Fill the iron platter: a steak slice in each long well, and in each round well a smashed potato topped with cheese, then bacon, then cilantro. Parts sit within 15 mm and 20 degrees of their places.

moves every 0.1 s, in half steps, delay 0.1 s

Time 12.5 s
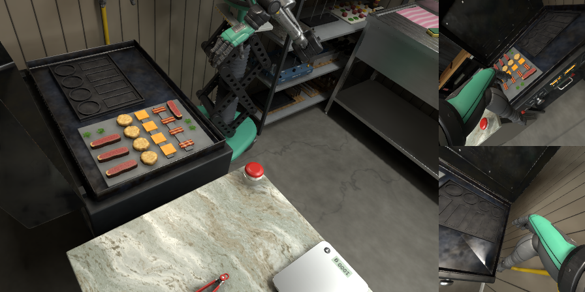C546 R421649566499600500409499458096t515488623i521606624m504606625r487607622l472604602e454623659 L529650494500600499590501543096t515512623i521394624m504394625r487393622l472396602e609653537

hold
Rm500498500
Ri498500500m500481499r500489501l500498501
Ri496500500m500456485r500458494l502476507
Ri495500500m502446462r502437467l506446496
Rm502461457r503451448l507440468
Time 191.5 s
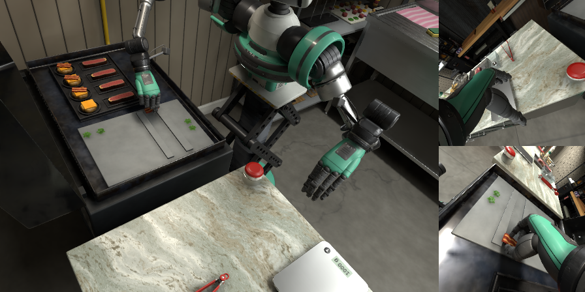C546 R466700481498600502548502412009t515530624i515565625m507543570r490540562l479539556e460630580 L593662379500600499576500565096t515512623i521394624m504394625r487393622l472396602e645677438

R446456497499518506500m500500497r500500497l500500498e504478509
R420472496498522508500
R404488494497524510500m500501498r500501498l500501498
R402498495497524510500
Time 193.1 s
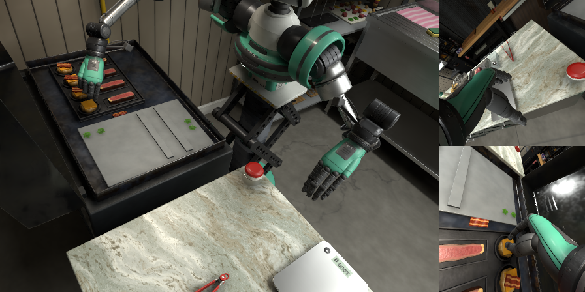C546 R417694478483599500508501400000t515536624i516558626m506543574r490540566l478539560e459628574 L593662379500600499576500565096t515512623i521394624m504394625r487393622l472396602e645677438

Rt500485500i499515500
R502498501
hold
hold
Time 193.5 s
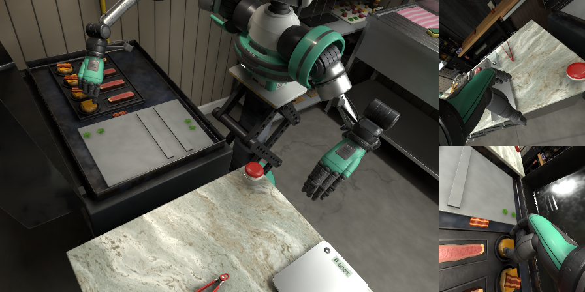C546 R417694478483599500508501400021t515522624i515572626m506543574r490540566l478539560e459628574 L593662379500600499576500565096t515512623i521394624m504394625r487393622l472396602e645677438

hold
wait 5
R503484499498508499500t500496500i500504500
R505470499499518497500t500490500i500510500
R515466497498528496500t500488500i500512500
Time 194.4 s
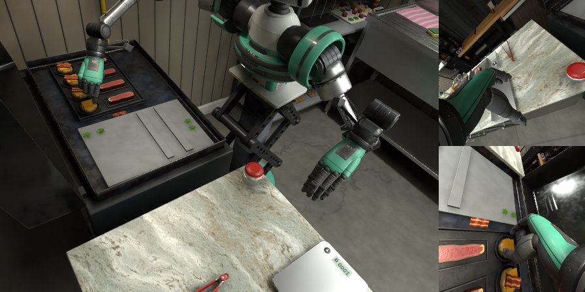C546 R418693478484599500505500400026t515519624i515575626m506543574r490540566l478539560e459627575 L593662379500600499576500565096t515512623i521394624m504394625r487393622l472396602e645677438

R525478496499534495500t500491500
R533486494499536495500
R534490492499538495500
R534494492497538494500e505474503
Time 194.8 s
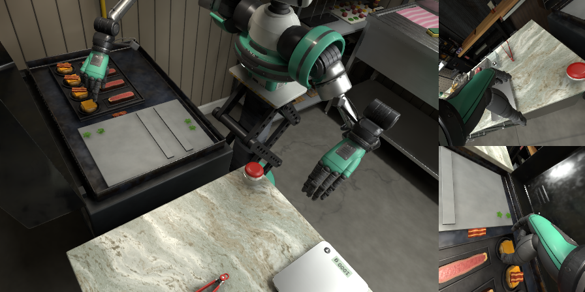C546 R423688477487599502482500402041t515508624i515585626m506543574r490540566l478539560e460622577 L593662379500600499576500565096t515512623i521394624m504394625r487393622l472396602e645677438

R536498493497538494500e504476498
R536502493497538494500e503480495
R536504493497538494500
R534510492499538495500
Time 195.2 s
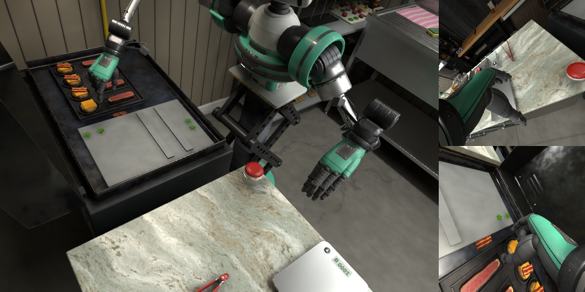C546 R430688476491600502457498410042t515508624i515585626m506543574r490540566l478539560e461618576 L593662379500600499576500565096t515512623i521394624m504394625r487393622l472396602e645677438

R533512491499538495500
R527520493496540495500
R524526495496540495500
R518530497497538494500
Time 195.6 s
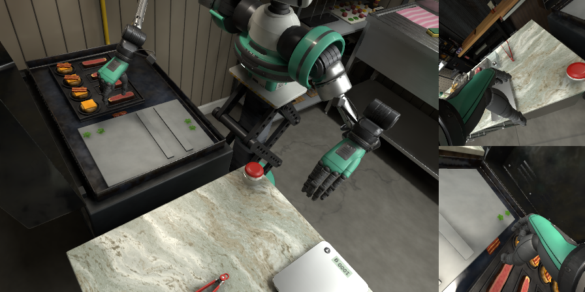C546 R436691474495600502434498425042t515508624i515585626m506543574r490540566l478539560e460618573 L593662379500600499576500565096t515512623i521394624m504394625r487393622l472396602e645677438

R513532498497536494500e496504475
R505540499499530495500
R503544499499520497500
R500530500
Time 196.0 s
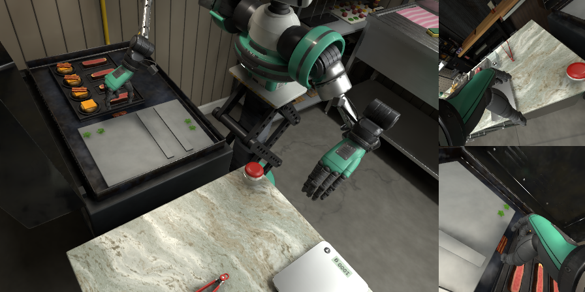C546 R438698474499600501419500441042t515508624i515585626m506543574r490540566l478539560e460620567 L593662379500600499576500565096t515512623i521394624m504394625r487393622l472396602e645677438

R501512503500504500500
hold
R502500501
hold
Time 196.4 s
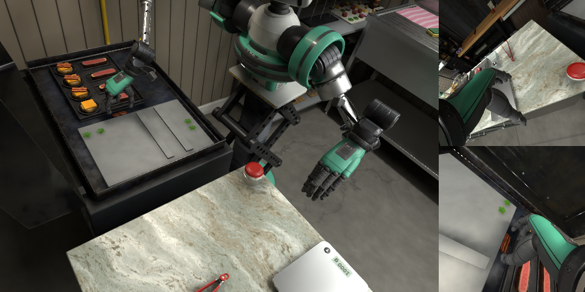C546 R438701474499600501417500444042t515508624i515585626m506543574r490540566l478539560e459621567 L593662379500600499576500565096t515512623i521394624m504394625r487393622l472396602e645677438

hold
hold
R498508499
R497518498
R497524498
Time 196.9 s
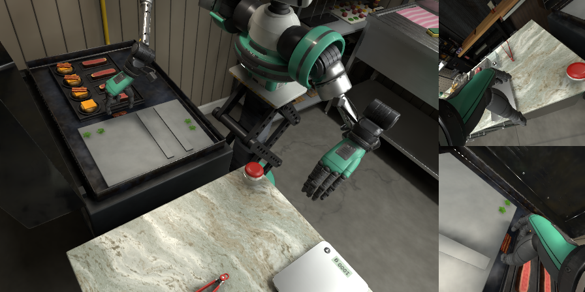C546 R438703474499600501417500444042t515508624i515585626m506543574r490540566l478539560e459622566 L593662379500600499576500565096t515512623i521394624m504394625r487393622l472396602e645677438

R497522498
R498520499
R500514500
R502508501
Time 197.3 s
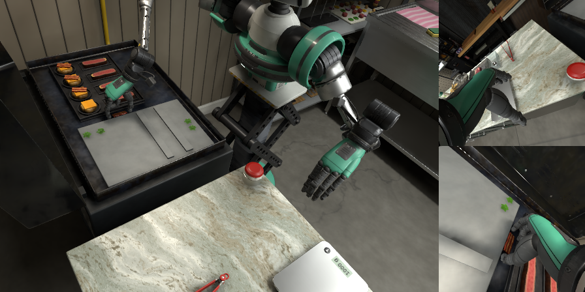C546 R438707473499600501417500444042t515508624i515586626m506543574r490540566l478539560e459624565 L593662379500600499576500565096t515512623i521394624m504394625r487393622l472396602e645677438

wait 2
R500500500
hold
Rt501506500i500496500
hold
Ri500496500
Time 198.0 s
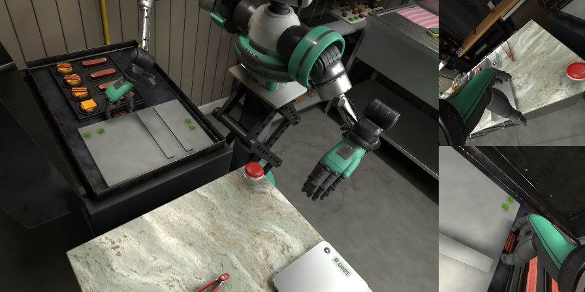C546 R438707474499600501417500444038t515510624i515584626m506543574r490540566l478539560e459624565 L593662379500600499576500565096t515512623i521394624m504394625r487393622l472396602e645677438

Rt500504500i500496500
Ri500495500
Rt500503500i500495500
Rt501504500i500495500
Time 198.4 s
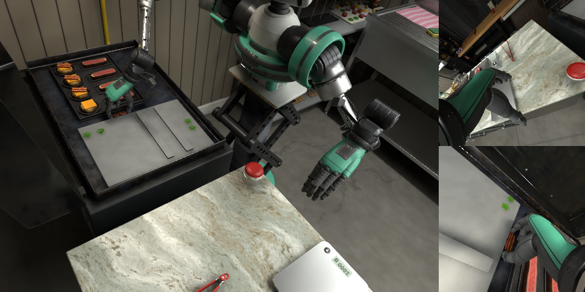C546 R438707473499600501417500444031t514515624i515578626m506543574r490540566l478539560e459624565 L593662379500600499576500565096t515512623i521394624m504394625r487393622l472396602e645677438

Rt501500500i500498500
Rt501505500i501495499m500500499r500500498l501500498
R500498500i501494499m501500497r500500497l501500497
R500488500t500507499i500494499r500500497
R500476500502504501500m500500497r500500497l500500497e502482497
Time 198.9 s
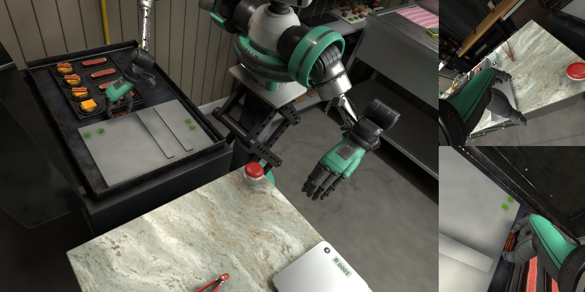C546 R438707474499600501417500444030t515515625i515576625m506543572r490540564l479539558e459624565 L593662379500600499576500565096t515512623i521394624m504394625r487393622l472396602e645677438

R497460498510512503500m500500497r500500497
R489452499517520507500m500500497l500501498
R476454498523526508500t501506500i501494500m500500497r500501498
R462466499523528508500
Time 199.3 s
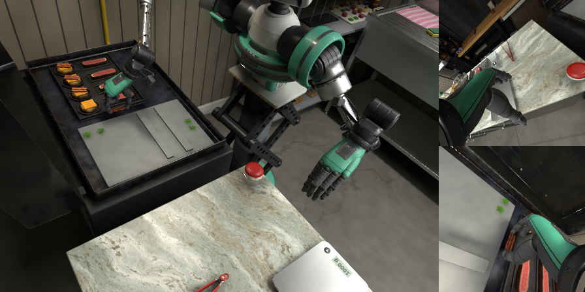C546 R436699474497600508412501452029t514516624i515576625m506543568r490540561l479540555e460618560 L593662379500600499576500565096t515512623i521394624m504394625r487393622l472396602e645677438

R450478499523528508500m500501499l500501499
R443488502523528508500
R443496502524528507500
R443500502523528508500
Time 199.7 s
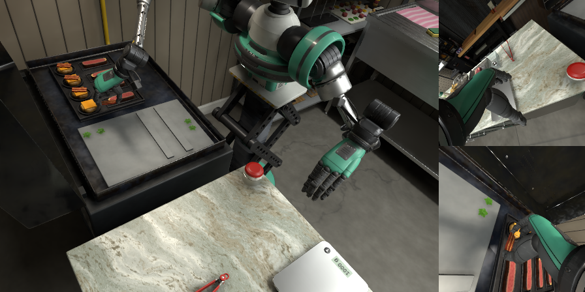C546 R426695474495597525405502470029t515516625i515576626m506544567r490541560l478541554e462618548 L593662379500600499576500565096t515512623i521394624m504394625r487393622l472396602e645677438

R442504501523528508500
R442504501520524509500e519518430
R451506502515516506500
R462508501507508504500
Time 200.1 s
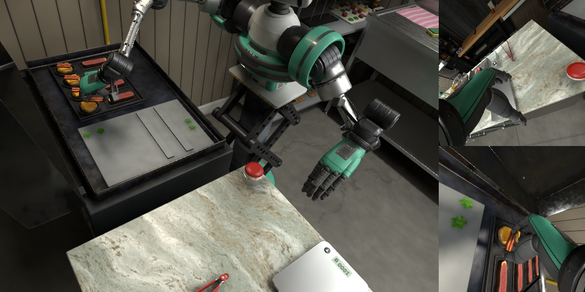C546 R415696475496592540401501488029t515516625i515576626m506544567r490541560l478541554e465621535 L593662379500600499576500565096t515512623i521394624m504394625r487393622l472396602e645677438

R479508504
hold
hold
hold
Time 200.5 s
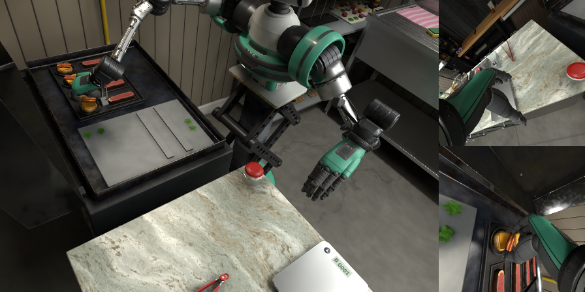C546 R411697476496591541400500490029t515516625i515576626m506544567r490541560l478541554e465623534 L593662379500600499576500565096t515512623i521394624m504394625r487393622l472396602e645677438

hold
hold
Rt499505499r499501499
hold
hold
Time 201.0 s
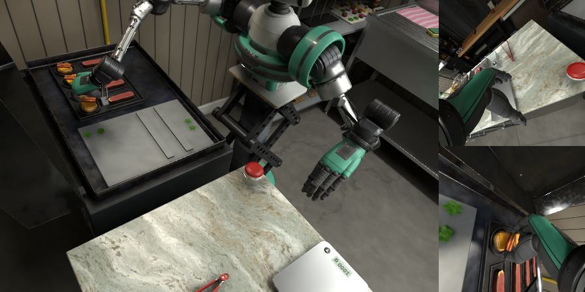C546 R411697476496591541400500490029t514516624i515576626m506544567r490542559l478541554e465623534 L593662379500600499576500565096t515512623i521394624m504394625r487393622l472396602e645677438

R497510498
R492520498t500504499i500496499
R492520498t500502500i500499500
Rt500499500i500501500
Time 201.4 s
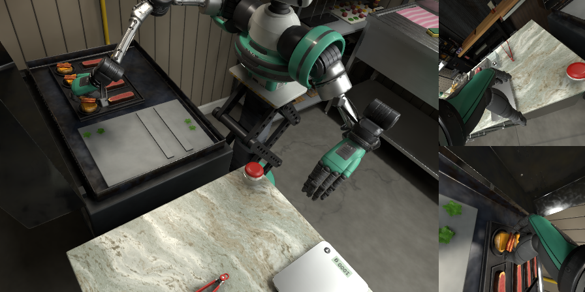C546 R410699475496591541400500490030t514516624i515576626m506544567r490542559l478541554e465625533 L593662379500600499576500565096t515512623i521394624m504394625r487393622l472396602e645677438

R500502500t500499500i500501500
Rt500498500i500502500
Rt500498500i500502500
Rt500495500i500506500m500500501r500500501l500500501
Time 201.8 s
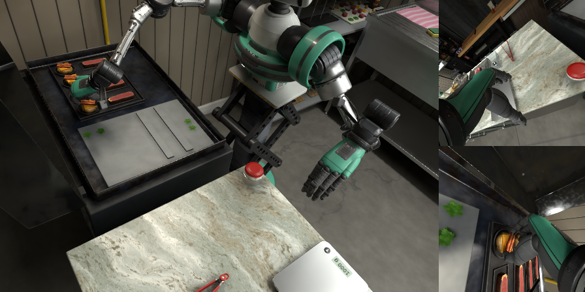C546 R410700475496591541400500490033t514514624i515578626m506544567r490542559l478541554e465625533 L593662379500600499576500565096t515512623i521394624m504394625r487393622l472396602e645677438

Rt501495500i500506500m500499504r500500502l501499503
Rt501497500m500499505r500501503l501498503
Rm500500505r500501503
Rt501499500i500502500r500500502
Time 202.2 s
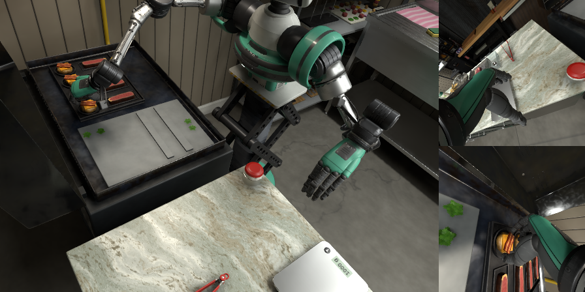C546 R410700475496591541400500490040t514509624i515584626m506543571r490542562l479539557e465625533 L593662379500600499576500565096t515512623i521394624m504394625r487393622l472396602e645677438

Rt500493501i500508500l500500501
Rt500486501i500515500m500500501r500499501
Rt500482499i500517498m500500501r500499501l500500502
Rt500486498i500512498r500500502
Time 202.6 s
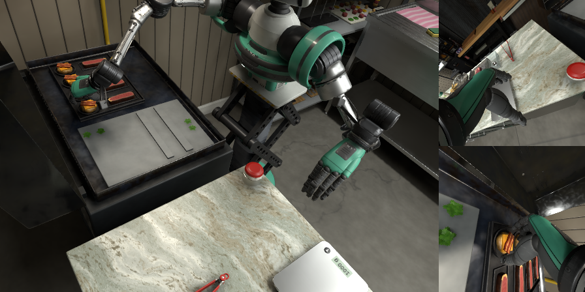C546 R410700475496591541400500490058t515498625i515598626m506544573r490542563l478539558e465625533 L593662379500600499576500565096t515512623i521394624m504394625r487393622l472396602e645677438

Rr500500502
Rr500499501
Rr500499501
hold
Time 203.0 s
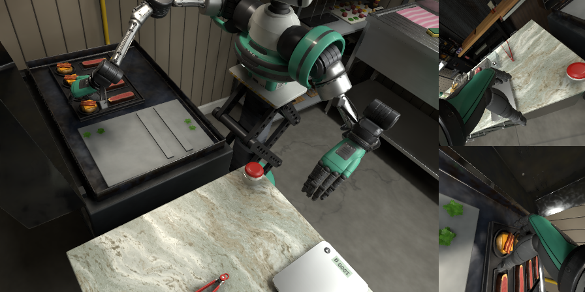C546 R410700475496591541400500490072t515488623i515605624m506544574r490541566l478539559e465625533 L593662379500600499576500565096t515512623i521394624m504394625r487393622l472396602e645677438

R502496501
R510480499
R524462498497498501500t500507502i500492502
R553460496495486497500t500513502i500486502
R582476494492474493500t500515501i500484497
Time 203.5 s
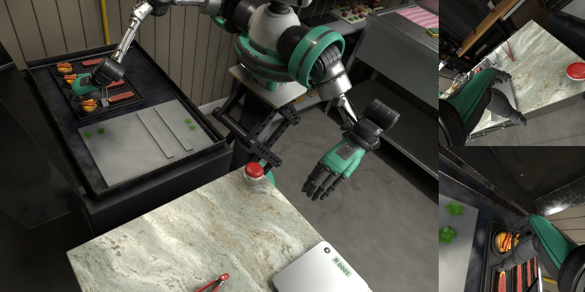C546 R413695475495591540401499489066t515491624i515600625m506544574r490540566l478539559e464621537 L593662379500600500576500565096t515512623i521394624m504394625r487393622l472396602e645677438

R599490492489466491500t500511497i500488493
R603496492489464491500t500509492i500489485
R603498492490462490500t500510485i501489486
R604498491490464490500t501509486i502490491
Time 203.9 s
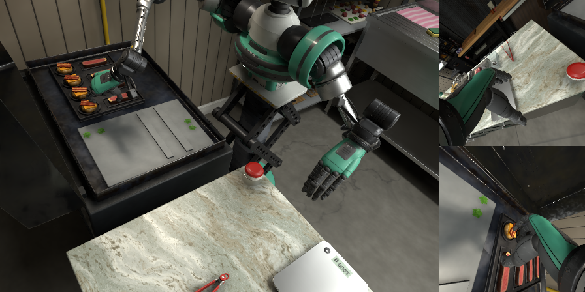C546 R432693473491594532406503466039t515508619i515580613m506544574r490540566l478539559e462616547 L593662379500600500576500565096t515512623i521394624m504394625r487393622l472396602e645677438

R603500490488464489500t501511490i501497497
R602500491488464489500t501505495i501497499e497494530
R602500491490464490500i500498500e498492524
R602500491490464490500i500499500e499494518
